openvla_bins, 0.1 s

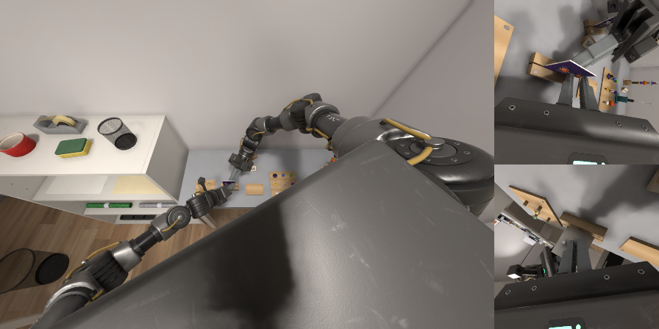R -72 73 807, -46 87 18, 79 30 54, 5. L -75 104 786, 51 -24 83, 75 -34 -56, 12. Base. Head -30 60. Camera 789, 0 -50 -87

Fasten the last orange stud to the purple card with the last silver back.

128 128 128 128 128 128 1 128 128 128 128 128 128 0 128 128 128 128 128
